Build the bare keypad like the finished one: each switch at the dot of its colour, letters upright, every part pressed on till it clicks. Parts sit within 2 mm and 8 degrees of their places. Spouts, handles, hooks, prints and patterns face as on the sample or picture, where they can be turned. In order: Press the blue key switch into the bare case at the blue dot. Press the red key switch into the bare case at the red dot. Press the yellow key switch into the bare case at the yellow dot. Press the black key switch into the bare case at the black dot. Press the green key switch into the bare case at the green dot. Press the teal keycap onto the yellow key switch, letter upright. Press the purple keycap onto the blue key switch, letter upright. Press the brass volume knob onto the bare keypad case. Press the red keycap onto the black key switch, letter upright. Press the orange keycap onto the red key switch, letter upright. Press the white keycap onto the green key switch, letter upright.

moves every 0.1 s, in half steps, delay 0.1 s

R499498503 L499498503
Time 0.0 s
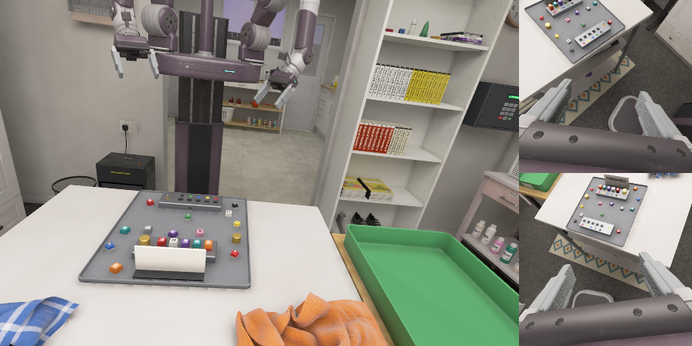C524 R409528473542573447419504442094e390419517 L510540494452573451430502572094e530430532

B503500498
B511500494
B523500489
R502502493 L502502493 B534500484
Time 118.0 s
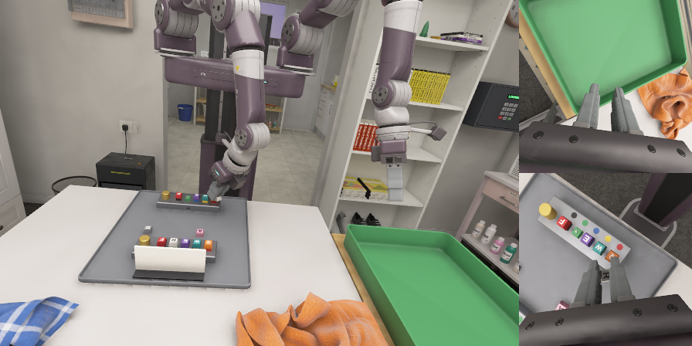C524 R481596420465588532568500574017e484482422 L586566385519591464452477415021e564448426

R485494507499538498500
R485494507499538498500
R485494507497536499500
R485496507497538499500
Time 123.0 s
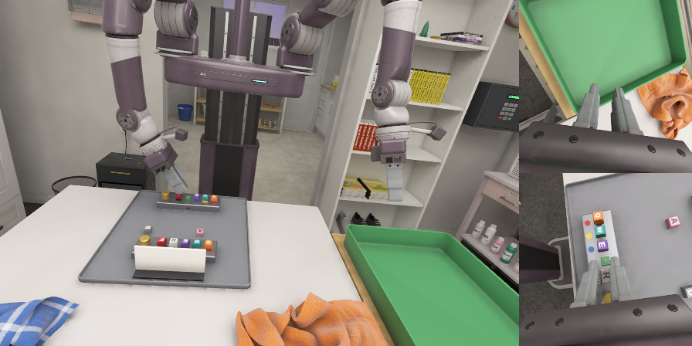C524 R458596422553585504508500400017e426478420 L586566384519591464452477415021e564448426

R508500502
R519502505
R525504506
R523506507e522508494
R515508505
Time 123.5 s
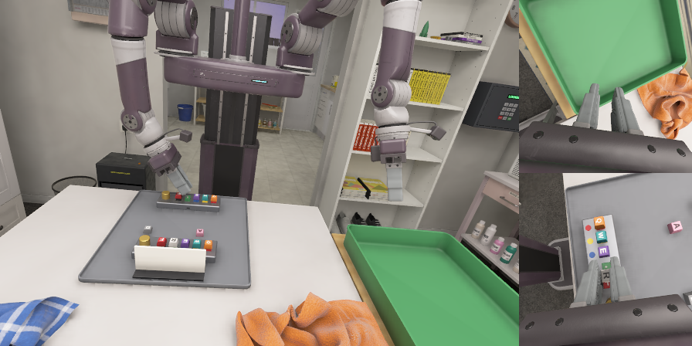C524 R461597422553585504508500400017e429479420 L586566385519591464452477415021e564448426

R507510503
R501510502
R501508502
R499508503
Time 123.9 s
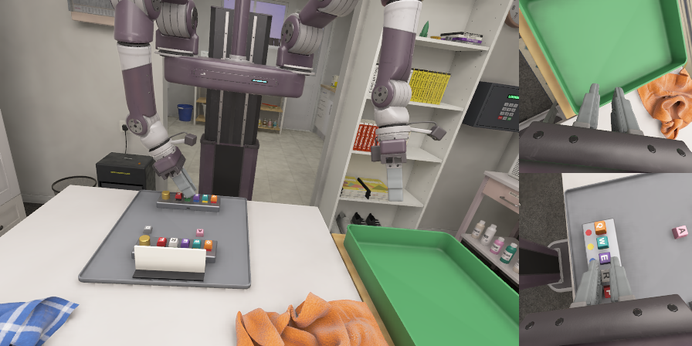C524 R464599423553584504508500400017e432481419 L586566384519591464452477415021e564448426

R498508501
R498510501
R498512501
R498514501
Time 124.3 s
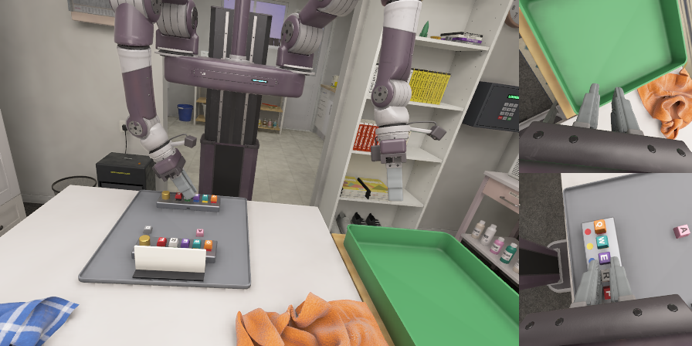C524 R464600423554584504508500400017e431482419 L586566385519591464452476415021e564448426

hold
hold
R498518501
R499520503
hold
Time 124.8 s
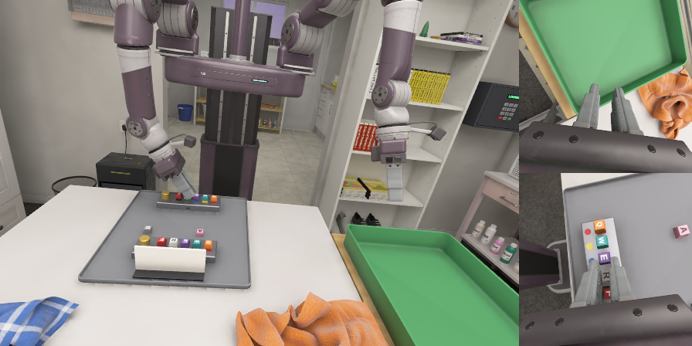C524 R464600423554584504508499400017e431483419 L586566385519591464452476415021e564448426

hold
R499510503
R499502503502500503514
R499500503
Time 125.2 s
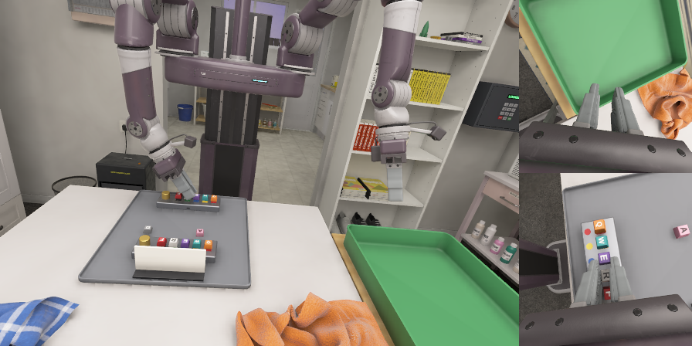C524 R464600423554584504508499400020e431483419 L586566385519591464452476415021e564448426

hold
hold
R499494503
R497484502499502498500
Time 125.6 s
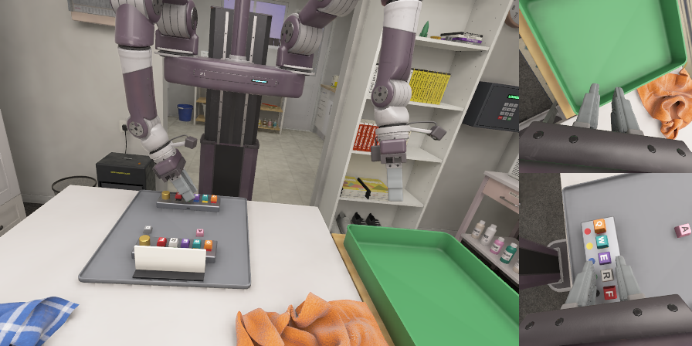C524 R464600423553585504508500400031e432483419 L586566384519591464452477415021e564448426

R493472500
R478458495501504497500
R463448493501506494507
R446440489499510491500
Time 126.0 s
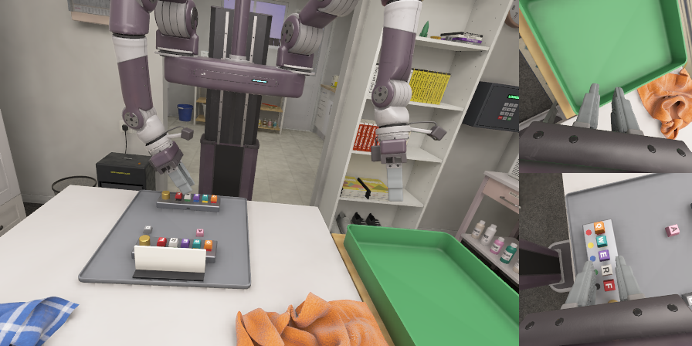C524 R461593422554584503505500400031e429477419 L586566384519591464452477415021e564448426

R435436486500512488509
R431438486500514488500
R433444487501514490508
R442452486501512490500
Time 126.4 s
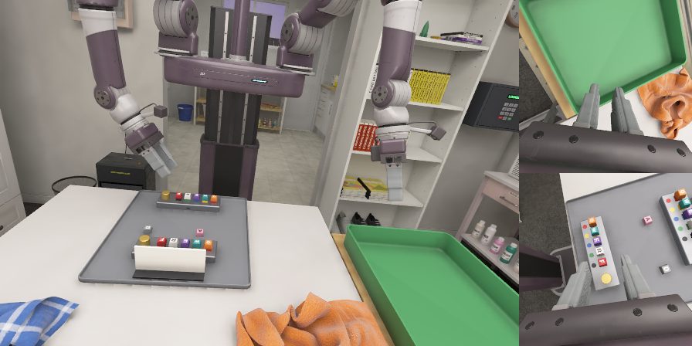C524 R447581419560580497496499400053e414467422 L586566385519591464452477415021e564448426

R454464491500508493507
R471476494501504494500
R483486496501502497500
R493494500
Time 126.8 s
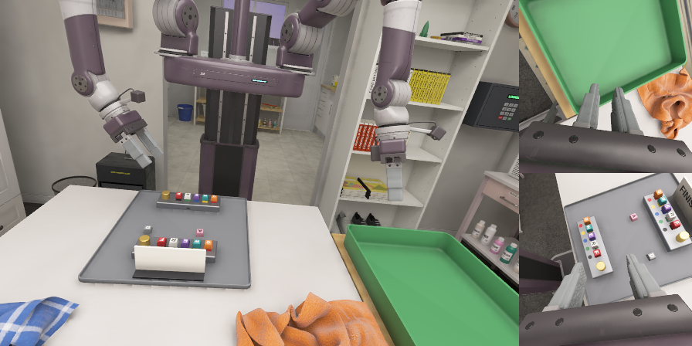C524 R439574416564577494491500400060e404461426 L586566385519591464452477415021e564448426

hold
hold
hold
hold
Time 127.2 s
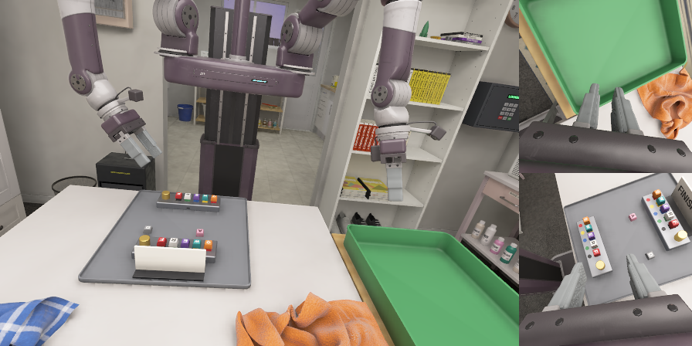C524 R438574416564577494490500400060e403461426 L586566384519591464452477415021e564448426

hold
hold
hold
hold
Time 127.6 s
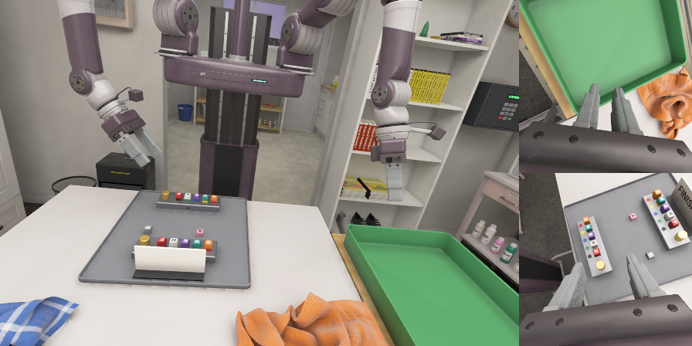C524 R438574416564577494490500400060e403461426 L586566384519591464452477415021e564448426

done
